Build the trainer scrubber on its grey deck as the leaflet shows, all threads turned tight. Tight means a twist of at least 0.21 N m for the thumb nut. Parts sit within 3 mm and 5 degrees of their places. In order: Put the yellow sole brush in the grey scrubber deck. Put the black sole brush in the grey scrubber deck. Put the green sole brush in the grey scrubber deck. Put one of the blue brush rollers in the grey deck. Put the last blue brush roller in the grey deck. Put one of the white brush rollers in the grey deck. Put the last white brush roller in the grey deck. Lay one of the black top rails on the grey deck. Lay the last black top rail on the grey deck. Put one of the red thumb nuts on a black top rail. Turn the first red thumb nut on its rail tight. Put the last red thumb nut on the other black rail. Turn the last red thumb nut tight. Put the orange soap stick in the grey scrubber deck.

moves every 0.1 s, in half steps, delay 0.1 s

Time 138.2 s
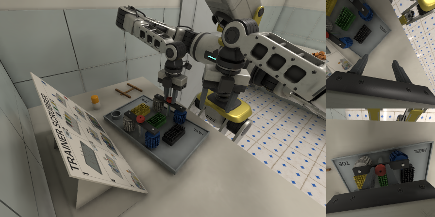C538 R515604395500600500573500432028e464536445 L545577349500600500599500483068e592541298

R500500500500616500500
R501500498500618500500e509478499
R501500498500618500500
R501500498500616500500
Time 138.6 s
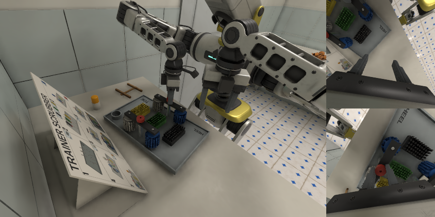C538 R515604395500600500493500400028e466531445 L545577349500600500599500483068e592541297

R501500498500616500500e510478498
R501500498500616500500
R501500498500616500500
R501500498500618500500e512476497
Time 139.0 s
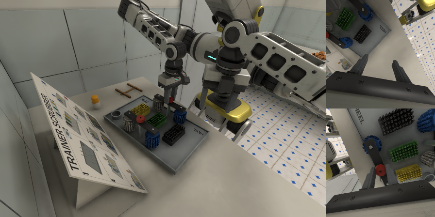C538 R515604395500600500418500443028e468526445 L545577349500600500599500483068e592541298

R501500498500618500500
R501500498500616500500e514474497
R501500498500616500500
R499500497500618500500e517472496
